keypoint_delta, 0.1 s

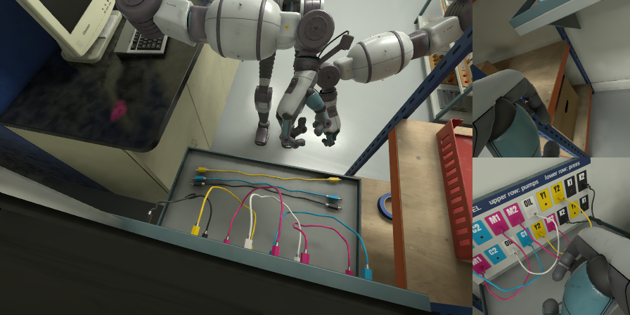R 152 520 315, 41 72 -56, -87 11 -49, 17, tips 24 32 133, 26 84 135, 9 55 92. L 291 836 522, 0 100 0, -34 0 94, 16, tips 24 -32 133, 25 -84 135, 9 -54 93. Base. Camera 1539, -7 88 46, 100 7 0

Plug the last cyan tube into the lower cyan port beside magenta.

R503538496514499516528496511t499500499m500500500 L500500500498500504502500496t500500500i500500500m500500501 B500500500
